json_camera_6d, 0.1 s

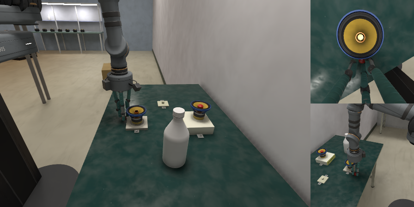R -145 54 709, -2 88 47, 15 46 -87, 24. Base. Camera 404, 2 -88 -47
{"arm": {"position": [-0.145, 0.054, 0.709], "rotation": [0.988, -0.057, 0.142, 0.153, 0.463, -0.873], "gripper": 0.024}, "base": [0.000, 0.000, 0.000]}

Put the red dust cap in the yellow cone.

{"arm": {"position": [-0.144, 0.037, 0.699], "rotation": [0.987, -0.060, 0.146, 0.157, 0.463, -0.873], "gripper": 0.021}, "base": [0.000, 0.000, 0.000]}
